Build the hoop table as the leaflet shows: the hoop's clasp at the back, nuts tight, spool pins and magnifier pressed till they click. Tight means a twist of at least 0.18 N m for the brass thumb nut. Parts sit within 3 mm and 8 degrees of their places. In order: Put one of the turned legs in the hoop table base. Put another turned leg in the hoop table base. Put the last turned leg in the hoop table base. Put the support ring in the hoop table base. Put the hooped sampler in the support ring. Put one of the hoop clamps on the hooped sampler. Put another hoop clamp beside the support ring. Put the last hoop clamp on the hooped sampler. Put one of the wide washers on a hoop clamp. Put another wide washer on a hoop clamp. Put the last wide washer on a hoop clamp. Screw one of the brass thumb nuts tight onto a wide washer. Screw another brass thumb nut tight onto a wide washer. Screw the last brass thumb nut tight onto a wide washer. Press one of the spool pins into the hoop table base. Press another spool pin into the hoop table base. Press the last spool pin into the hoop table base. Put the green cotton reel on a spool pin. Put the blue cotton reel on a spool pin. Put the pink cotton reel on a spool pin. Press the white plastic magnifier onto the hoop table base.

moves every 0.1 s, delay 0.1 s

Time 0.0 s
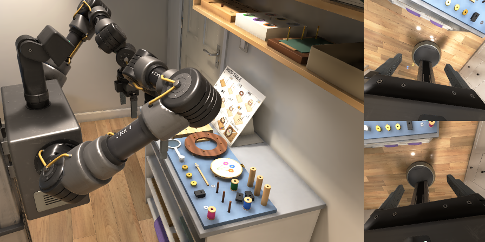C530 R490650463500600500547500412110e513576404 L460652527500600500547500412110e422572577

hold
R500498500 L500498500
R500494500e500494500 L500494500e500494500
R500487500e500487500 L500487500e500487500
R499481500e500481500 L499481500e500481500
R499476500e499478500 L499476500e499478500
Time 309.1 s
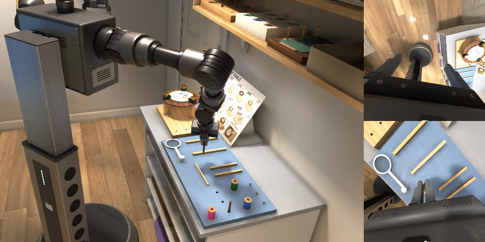C530 R537703554506594534598500481006e534592487 L400610677500600500599500487110e337528677

R486501555
R486501556
R486501557
R486500556e515528552
R486500555e513523556
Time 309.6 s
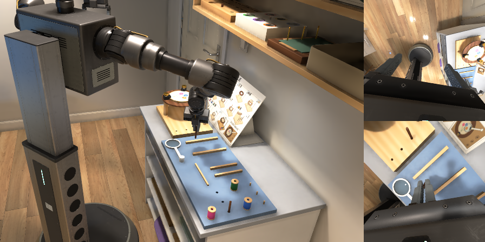C530 R529703583506594534598500481006e542609506 L400610677500600500599500487110e337528677

R487501555e509521558
R486503553e505519557
R488508546
R491513536
R494516522
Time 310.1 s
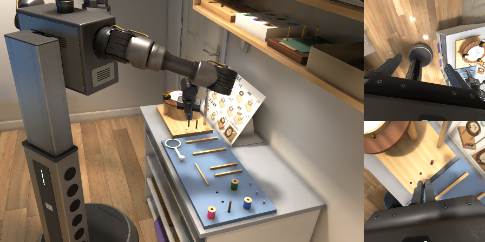C530 R521705611506594533598500481006e546620535 L400610677500600500599500487110e337528677

R497516510
R499511502
R500504500
hold
hold
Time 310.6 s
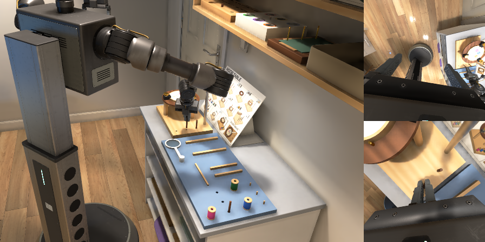C530 R520711617506594534598500481006e544625542 L400610677500600500599500487110e337528677

hold
hold
hold
R500503500
R500507500
R499508500
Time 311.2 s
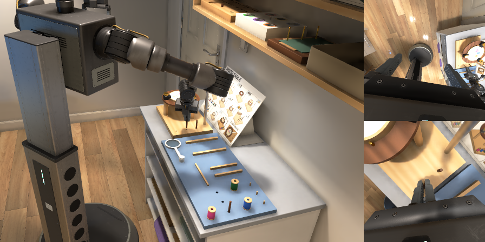C530 R520712617506594534598500481006e544625542 L400610677500600500599500487110e337528677

R500506500
R500505500
R500505500
R499503500
hold
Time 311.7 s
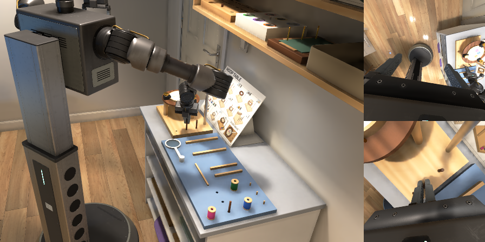C530 R520715617506594534598500481006e543627542 L400610677500600500599500487110e337528677

hold
R500500499500500500500
R500501499
R500504499
R500508499
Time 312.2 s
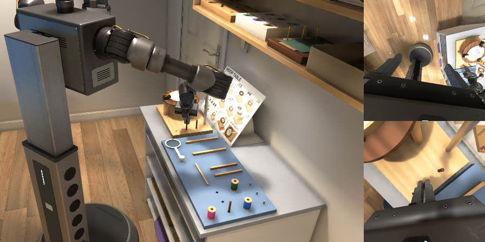C530 R520715617507594534598500481006e543627541 L400610677500600500599500487110e337528677

R500510499
R500509500
R500509499
R500511499
hold
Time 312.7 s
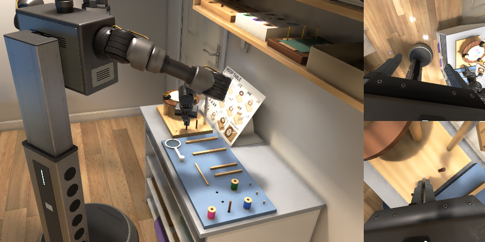C530 R520718617507594534598500481006e543629541 L399610677500600500599500487110e337528677

hold
R500503499
R500500499
R500499499
hold
hold
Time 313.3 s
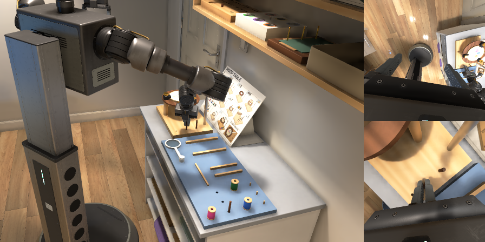C530 R520718617506594534598500481006e543629541 L400610678500600500599500487110e337528677

R499499499500500500516
hold
hold
R500499500
hold
